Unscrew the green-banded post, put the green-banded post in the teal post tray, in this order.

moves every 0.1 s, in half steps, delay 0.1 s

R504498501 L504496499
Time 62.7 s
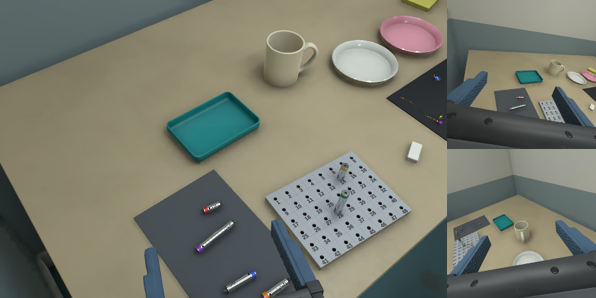C551 R603577439405529492488491599110e749631491 L497592294476524594597501525110e579667185

L505496503498500501500
L508498506492498503500
L515502512485498505500
L521504518477496508495
L528504527470496510500
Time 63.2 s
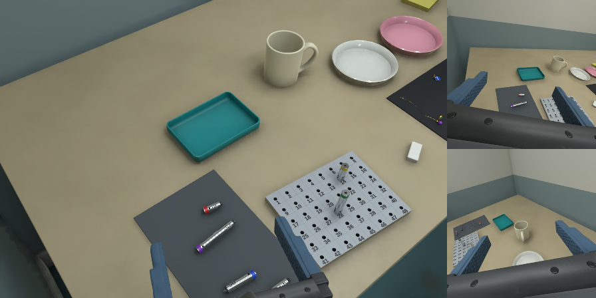C551 R603577440405529492488491599110e749631491 L499593296474530592597505526105e579664184

L533506531464496512494
L537506534464498512500
L537508536465498514491
L540508537464498512500
L542508539464500512489
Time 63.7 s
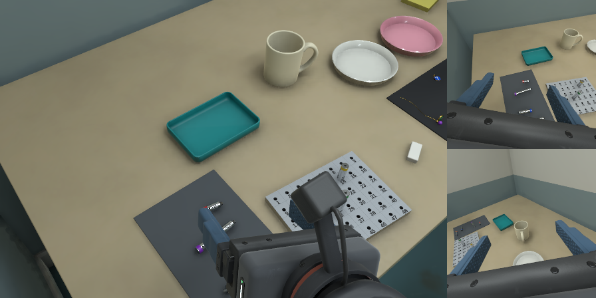C551 R603577440405529492488491599110e749631491 L506595304468551579594522525090e574647177

L543508541464500512500
L547510546462502513486
L549512547463504510500
L552514548463506508486
L554516549462508506500
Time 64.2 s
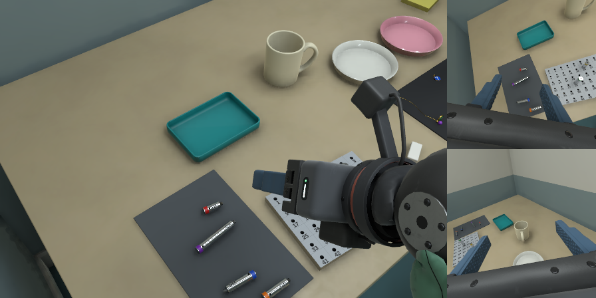C551 R603577440405529492489491599110e749631491 L518599316461573557591539512055e568618175

L557518553461508504487
L560524554465510501500e480318549
L560528554466514499493e482330565
L557534551466516494500e482344580
R502496499 L553538546467516490500e482360592
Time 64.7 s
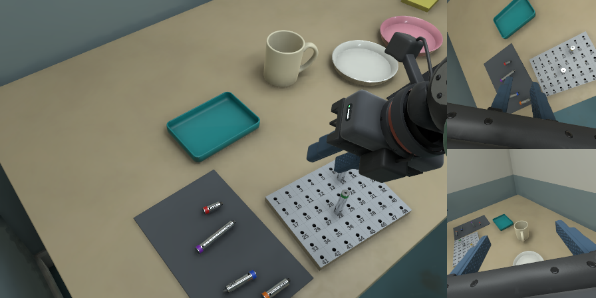C551 R603577440405529492489491599110e749631491 L532606330464587533590542489031e563574184

L549542539468518487500e480390593
L544546532472518484500
L538548525474518479500
L532550519477518476500
L525550513479516473500
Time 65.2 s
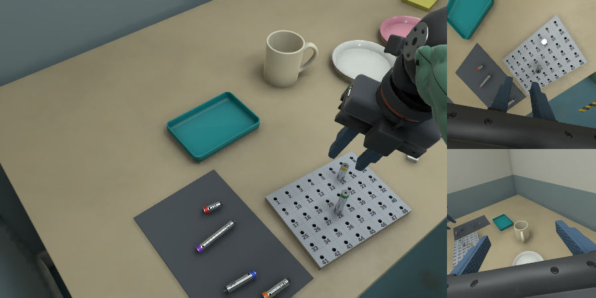C551 R603577440405529492489491599110e748631491 L543619339481597513591522466031e558547205

L518548504481514475500
L513536500485510480500
L508524499491508486500
L504510499496504493500
L504504499499502496500
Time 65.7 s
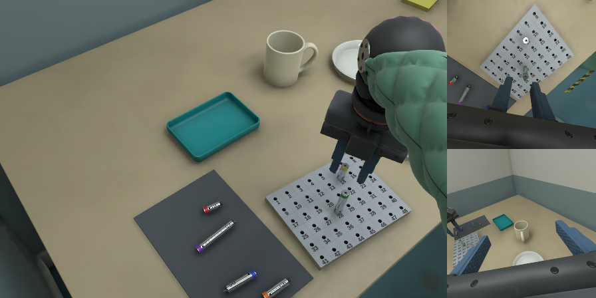C551 R603577440405529492488491599110e748631491 L547630341499600500589501455031e554544217

hold
L502496499
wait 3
L504494499
hold
hold
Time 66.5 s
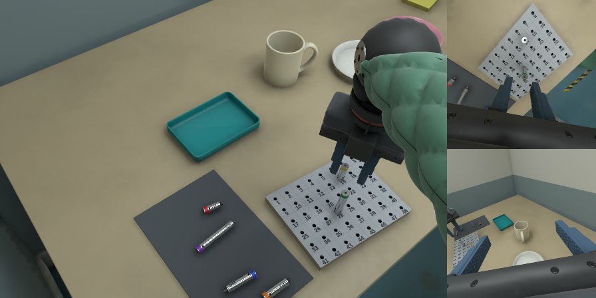C551 R603577440405529492488491599110e748631491 L547630340500600500589500454031e554544217

hold
L506516494500514500496
L510536491500530500493e485526505
L509550489500536500500e482530508
L506552494500536500497e480526515
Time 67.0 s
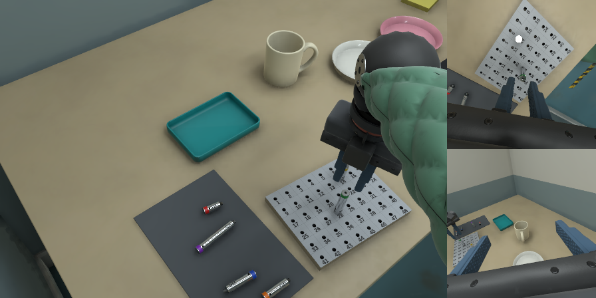C551 R603577440405529492488491599110e748631491 L548635339500600500582500443024e553547217

L503540497500536500500e483518518
L504528499500534500500e487514517
L504512499500522500500e490508516
hold
hold
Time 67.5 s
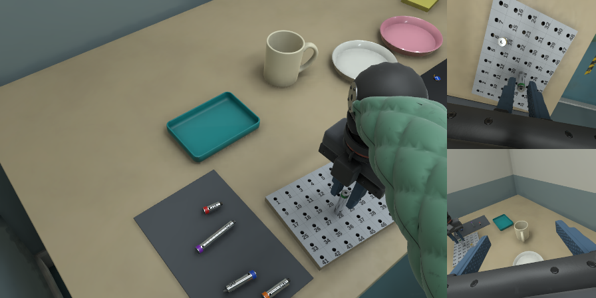C551 R603577440405529492488491599110e748631491 L548643339500600500564499423021e550552217

L503496501501500502479
hold
hold
hold
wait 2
L502496499500454500500
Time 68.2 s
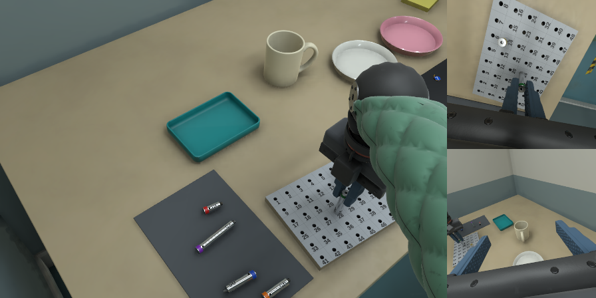C551 R603577440405529492488491599110e749631491 L548643339500600500564500423012e550552217

L502494499500408500500
L502494499500388500500e504474520
L502494499500386500500
L502494499500386500500
L502494499500388500500e506468523
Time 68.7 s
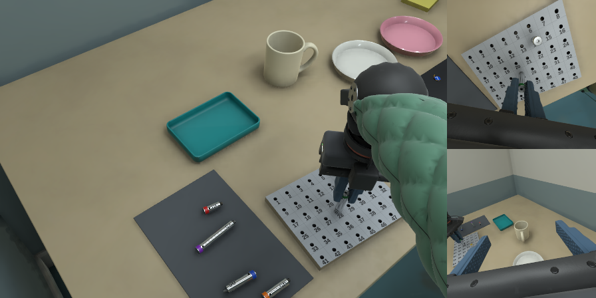C551 R603577440405529492488491599110e748631491 L548643339500600500600500497012e552547219

L502494499498388501500
L502494499498386501500e507464527
L502494499500386500500
L502492499500386500500
L502492499498386501500e513454532
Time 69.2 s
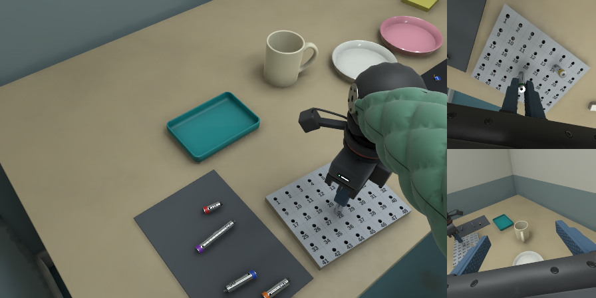C551 R603577440405529492488491599110e748631491 L548643339500600501555499584012e555538222

L502494499498386501500e513456538
L502492499500388500500
L502492499500386500500
L502492499498388501500
L502492499498386501500e523444551
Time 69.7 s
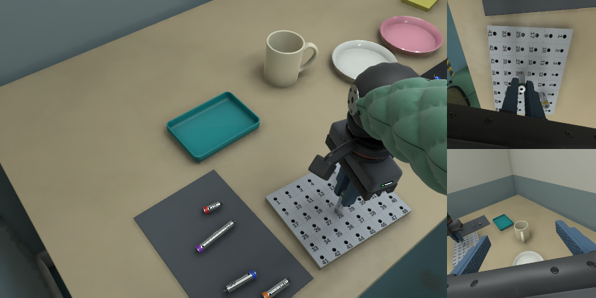C551 R603577440405529492488491599110e748631491 L548643339501600501456500590012e560526228

L502492499498386501500e526446554
L502492499498392501500e527446556
L502492499499434503500
L502494499499474503500
L502494499500496500500
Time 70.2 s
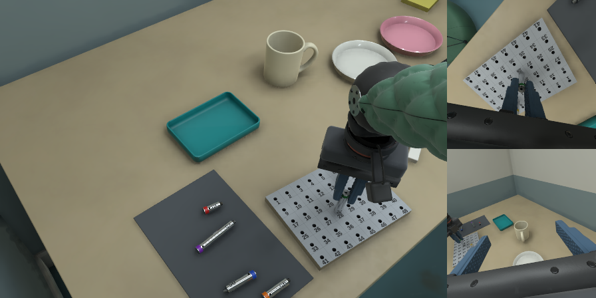C551 R603577440405529492488491599110e748631491 L548643339500600500404500529012e568512239

hold
hold
L502494499500500500510
hold
hold
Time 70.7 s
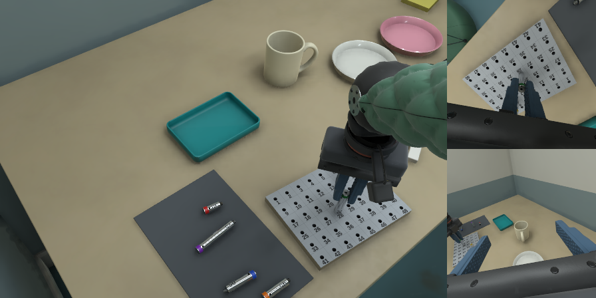C551 R603577440405529492488491599110e749631491 L548643339500600500404500528013e569512239

hold
L501498497500508500500
L501498497500546500500
L502498499500586500500
L501498497500606500500
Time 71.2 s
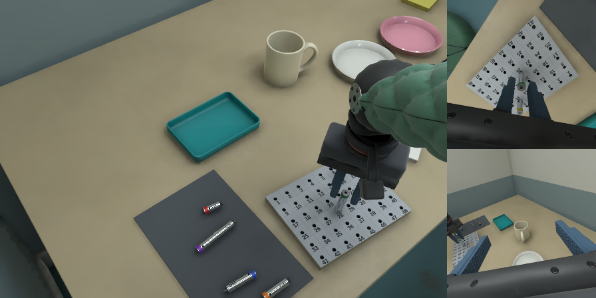C551 R603577440405529492488491599110e748631491 L548643339500600500413500549022e567514237

L501498497500610500500e458564468
L502498499500610500500
L502498499500612500500
L502496499500610500500
L504496499500612500500e472552484
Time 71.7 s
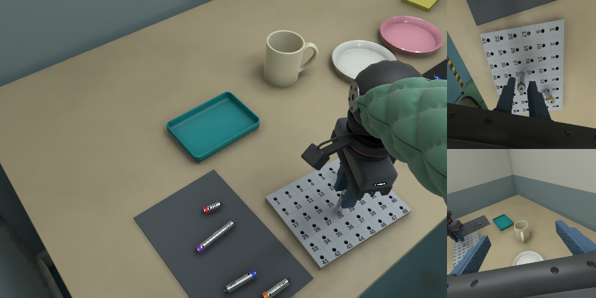C551 R603577440405529492488491599110e749631491 L548643339500600500494500600022e559528227

L504498499500612500500
L502498499500610500500
L502498499500612500500
L502496499500612500500e480540496
L502498499500612500500
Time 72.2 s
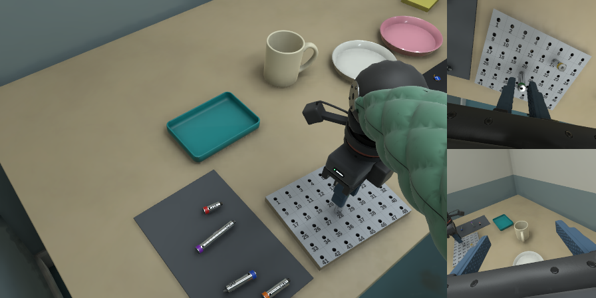C551 R603577440405529492488491599110e748631491 L548643339500600500581500558022e554540222

L502498499500612500500
L502498499500612500500
L503496501500610500500e484530501
L502496499500612500500
L502498499500610500500
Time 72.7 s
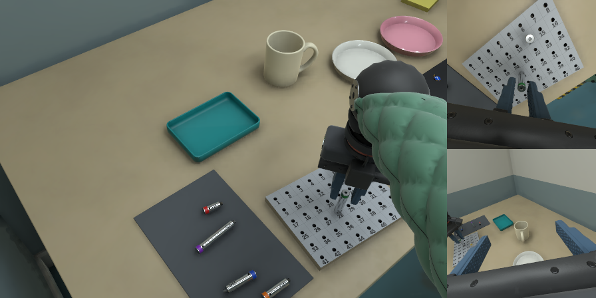C551 R603577440405529492488491599110e748631491 L548643339500600500592500461022e551548218

L502498499500610500500
L504498499500612500500e488524502
L504496499500610500500
L502496499500612500500
L502496499500610500500e489518512
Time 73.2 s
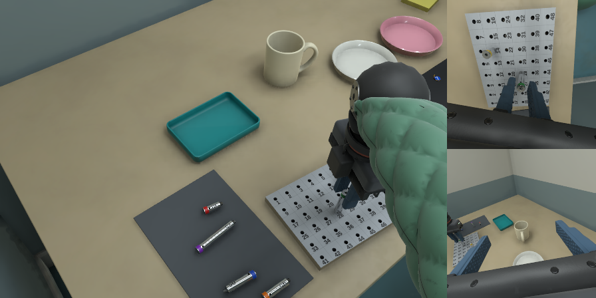C551 R603577440405529492488491599110e748631491 L548643339500600500516500401022e549555216

L503498501500612500500
L502498499500610500500
L502496499498614501500e490514508
L502496499498612501500
L503498501500604500500
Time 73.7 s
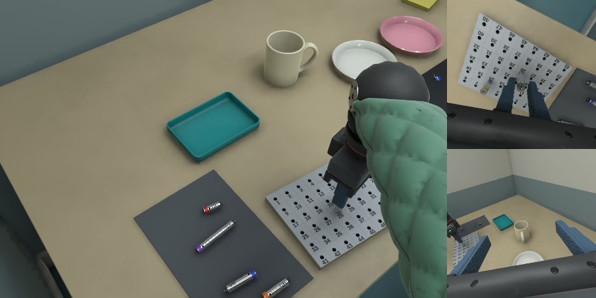C551 R603577440405529492488491599110e748631491 L548643339500600500424500435022e548559215

L503498501500564500500
L504496499500526500500
hold
L502496499500500500478
hold
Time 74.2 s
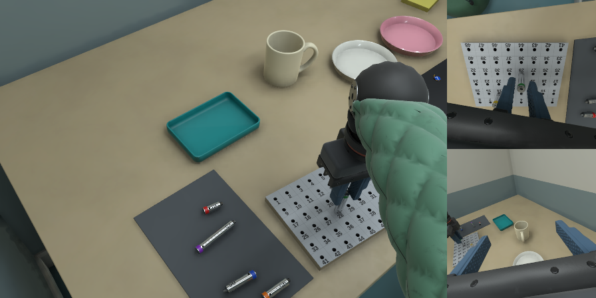C551 R603577440405529492488491599110e748631491 L548643339500600500405500469022e547561215

hold
hold
hold
hold
hold
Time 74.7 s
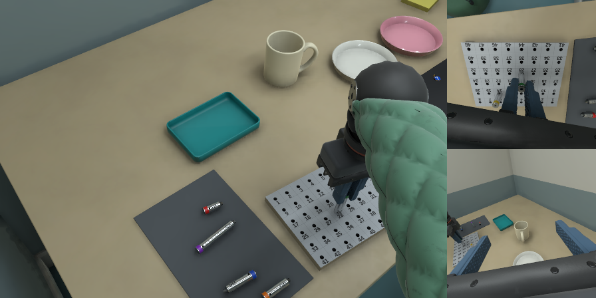C551 R603577440405529492488491599110e748631491 L548643339500600500405500469012e547561215

hold
L502496499501492502500
L502496499501454502500e496496514
L502494499500412500500
L502494499500390500500
L502494499500384500500e501482515
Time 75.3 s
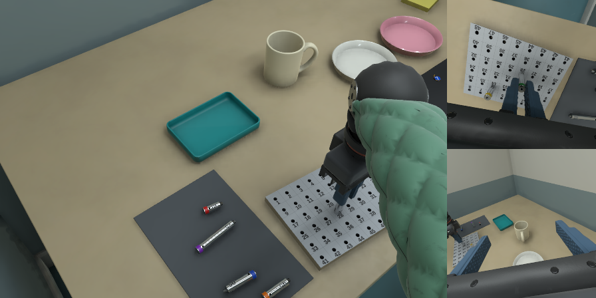C551 R603577440405529492488491599110e748631491 L548643339500600500426500432012e548560215

L502494499500386500500
L502494499500384500500e501482515
L502494499500384500500
L502494499500384500500e501478516
L502492499500386500500
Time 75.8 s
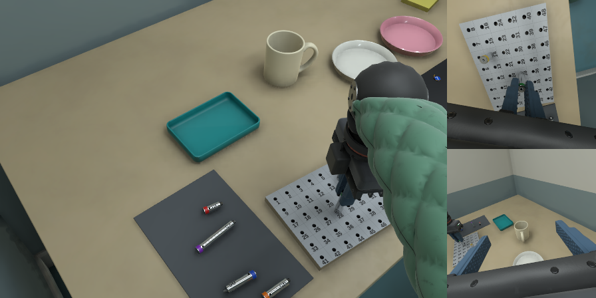C551 R603577440405529492488491599110e748631491 L548643339500600500521500402012e549555216

L502492499500384500500e502476518
L502492499498386501500e502474520
L502492499498384501500e503472522
L502492499500386500500e505470522
L502492499501384502500e506466523
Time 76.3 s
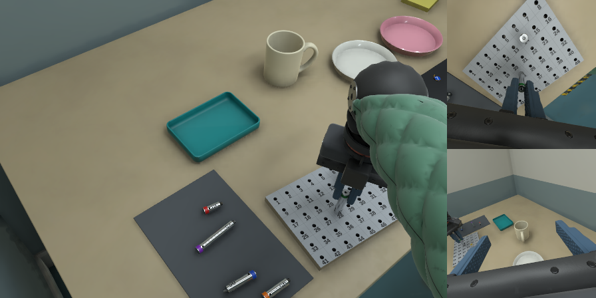C551 R603577440405529492488491599110e748631491 L548643339501600500595500469012e551550218

L502492499498386501500e506466525
L502492499498384501500e506466525
L502492499498386501500
L502492499500384500500
L502492499501386502500
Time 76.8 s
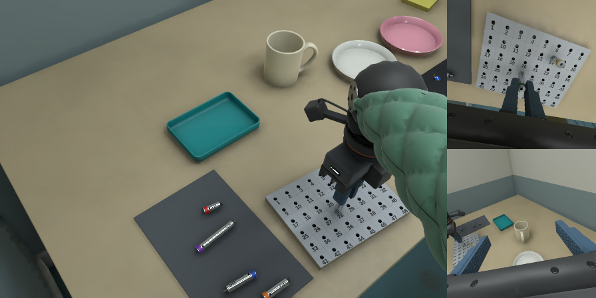C551 R603577440405529492488491599110e748631491 L548643339500600500574500567012e553542221

L502492499498388501500e513458532
L502492499498386501500e513458534
L502492499500384500500e514454537
L502492499500386500500e518448541
L502492499498386501500e521446546
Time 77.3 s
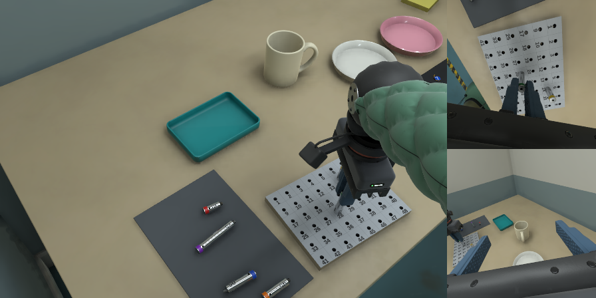C551 R603577440405529492488491599110e748631491 L548643339501600501480500598012e558531226

L502492499498386501500e525444549
L502492499498386501500e526442554
L502492499498386501500e531438561
L502492499498394501500e531444561
L502492499499432503500e517464545
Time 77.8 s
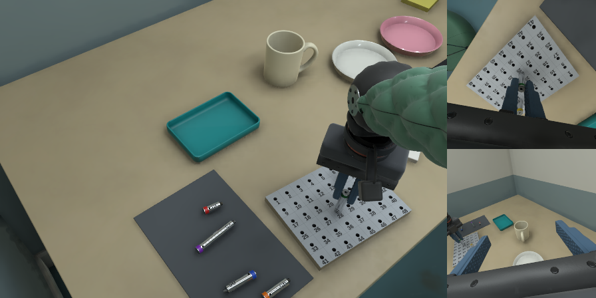C551 R603577440405529492488491599110e748631491 L548643339501600500405500532012e566515236

Le502488525
L502492499500496500500
hold
hold
L502492499500502500510
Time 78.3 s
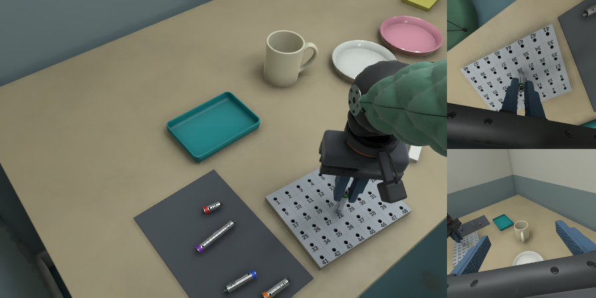C551 R603577440405529492488491599110e748631491 L548643339500600500401500512012e570510240

hold
hold
hold
L501500497500506500500
L501500497500546500500
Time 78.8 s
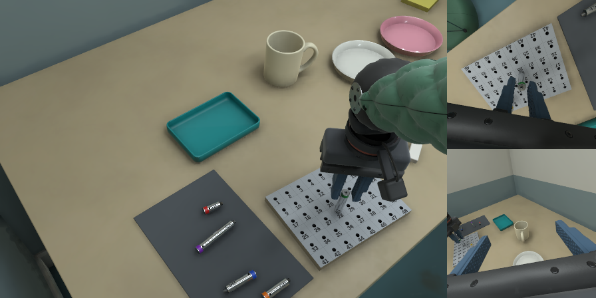C551 R603577440405529492488491599110e749631491 L548642339500600500401500513022e570510240

L502498499500588500500
L501498497500610500500
L501498497500614500500e455566466
L502498499500614500500
L502498499500616500500
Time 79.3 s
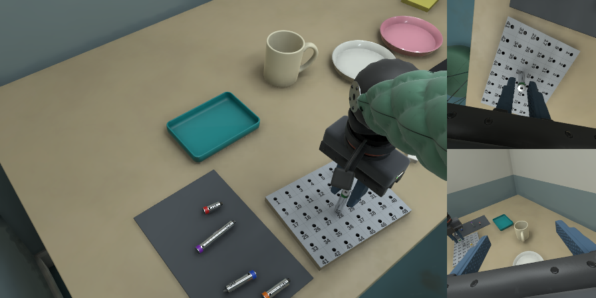C551 R603577440405529492488491599110e749631491 L548642339500600500443500582022e563522231

L502498499500614500500
L504498499500614500500e472554484
L504498499500614500500
L502498499500614500500
L502498499500614500500
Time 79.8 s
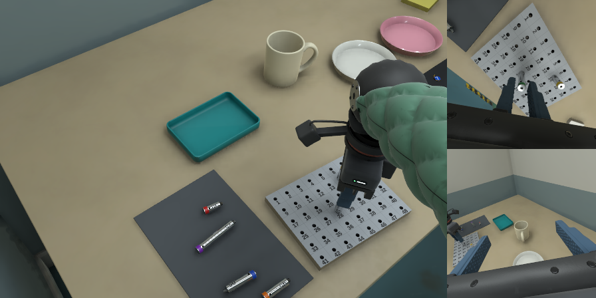C551 R603577440405529492488491599110e748631491 L548643339500600500542500591022e556536223

L503498501500616500500e477542495
L502498499500614500500
L502498499500612500500
L502496499500614500500
L502496499500614500500e484530501
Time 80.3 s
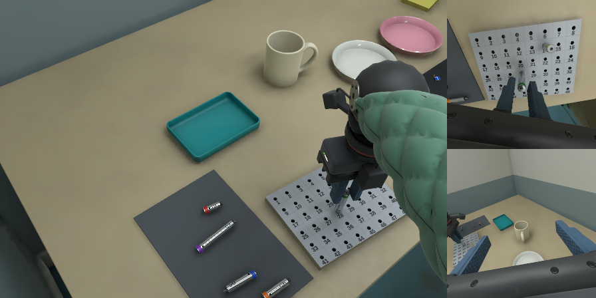C551 R603577440405529492488491599110e748631491 L548643339500600500599500510022e552545219

L502498499500616500500
L502498499499614498500
L502496499500614500500e487524506
L504498499500614500500
L504498499500614500500
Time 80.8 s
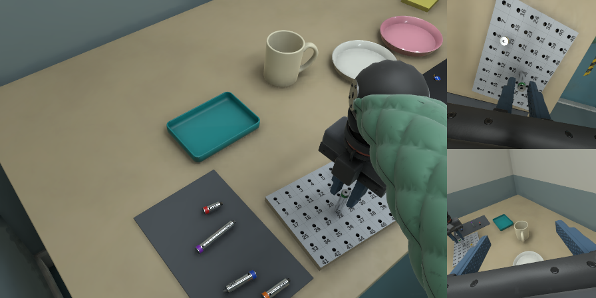C551 R603577440405529492488491599110e748631491 L548643339500600500559500419022e550552217

L502498499500614500500e490518508
L503498501500612500500
L503498501500614500500e489518510
L502496499500616500500
L502498499500614500500
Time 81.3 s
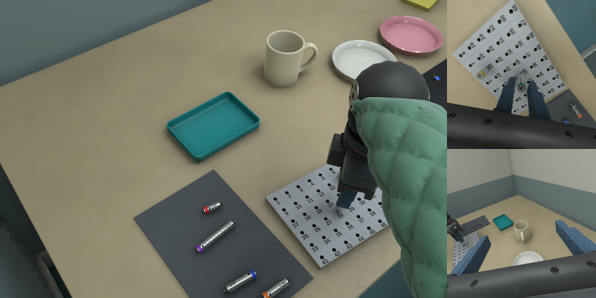C551 R603577440405529492488491599110e748631491 L548643339500600500461500408022e548558216

L502496499500616500500e490514509
L504496499500608500500
L504498499500568500500
hold
hold
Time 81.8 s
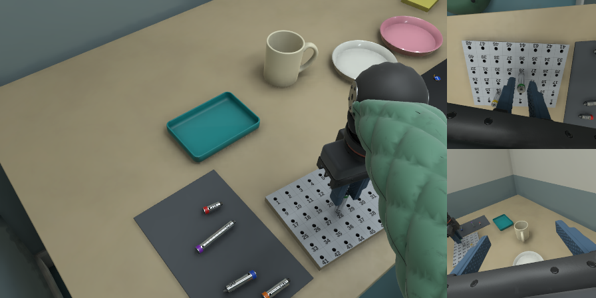C551 R603577440405529492488491599110e749631491 L548643339500600500406500467022e547561215

L502496499500500500478
hold
hold
hold
L502496499500492500500
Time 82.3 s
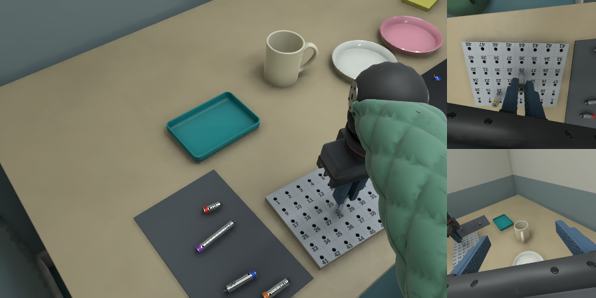C551 R603577440405529492488491599110e749631491 L548643339500600500406500467011e547561215

L502496499500454500500e497494516
L503496501498412501500
L502494499500390500500e501482515
L502494499501386502500e500486513
L502494499501386502500
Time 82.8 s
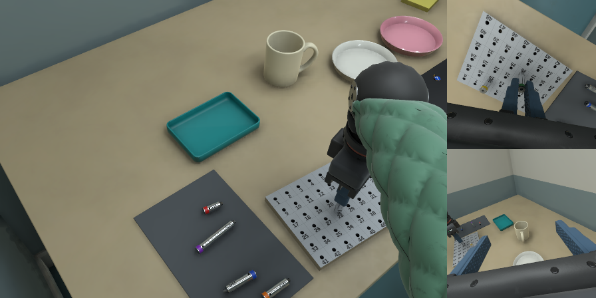C551 R603577440405529492488491599110e748631491 L548643339500600500444501417011e548559215

L502494499500386500500
L502494499500386500500e501478521
L502494499500386500500
L502494499500384500500e502478518
L502494499498384501500
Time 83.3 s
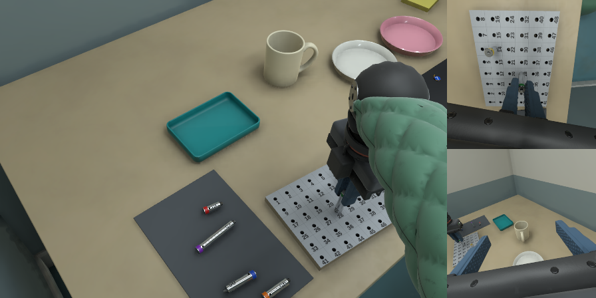C551 R603577440405529492488491599110e748631491 L548643339500600500543500410011e549555216

L502494499498386501500e501476521
L502494499500384500500
L501494497500386500500
L501494497498384501500e506468523
L501494497498384501500
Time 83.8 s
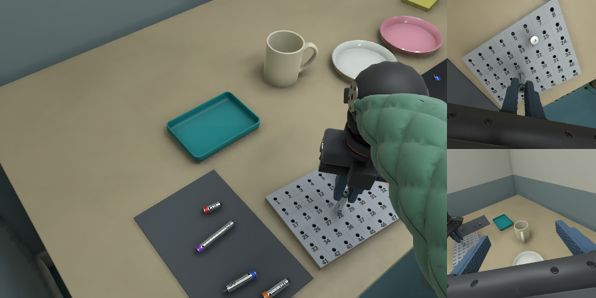C551 R603577440405529492488491599110e748631491 L548643339500600501600500492011e551549218

L504494499498386501500
L504494499498386501500e507462527
L504494499498386501500
L504494499500388500500
L504494499500386500500e510460530
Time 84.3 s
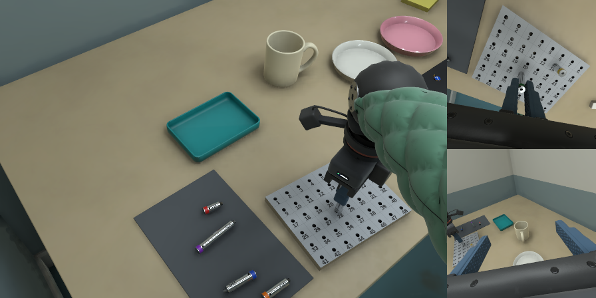C551 R603577440405529492488491599110e748631491 L548643339500600500558500582011e554540221

L504494499500386500500
L504494499500384500500
L504494499498386501500e518452541
L504492499498384501500
L504492499500386500500
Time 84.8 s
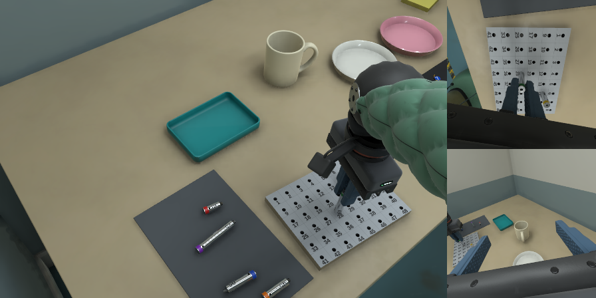C551 R603577440405529492488491599110e749631491 L548643339500600500459500591011e559528227

L504494499500384500500
L504494499500386500500e526442559
L502492499498394501500
L502492499498432501500
hold
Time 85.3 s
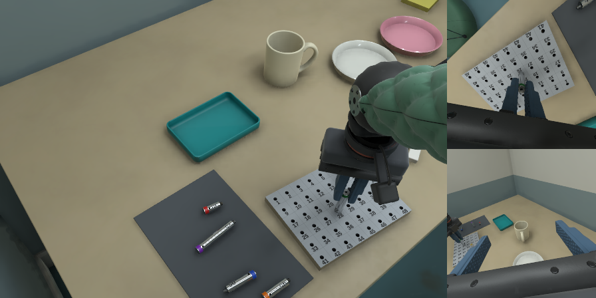C551 R603577440405529492488491599110e749631491 L548643339500600500401500515011e568513237

hold
L502494499500500500500
hold
L502494499500500500510
hold
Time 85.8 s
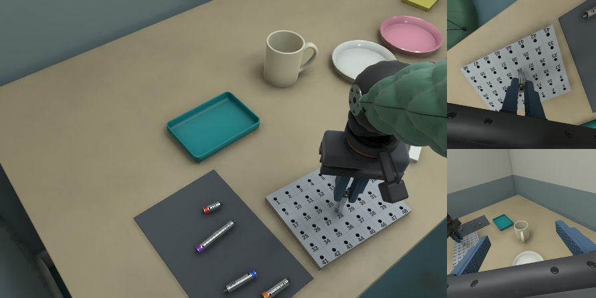C551 R603577440405529492488491599110e749631491 L548643339500600500401500510011e569511240

L502494499
hold
L502498499500508500500
L502498499500546500500e472536486
L502498499500588500500
